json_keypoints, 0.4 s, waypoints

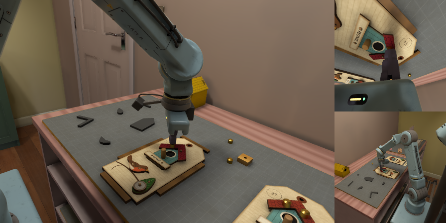R 477 -148 54, 0 0 -100, 64 77 0, 0. Base. Camera 132 -457 332, 65 64 -40, 72 -69 7
{"arm": {"points": [476.6, -148.2, 174.0, 470.3, -155.5, 54.0, 483.0, -140.0, 54.0]}, "base": [0.0, 0.0, 0.000]}

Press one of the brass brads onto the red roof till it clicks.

{"arm": {"points": [477.2, -149.2, 160.9, 469.9, -156.3, 40.9, 482.6, -140.8, 40.9]}, "base": [0.0, -0.1, 0.000]}
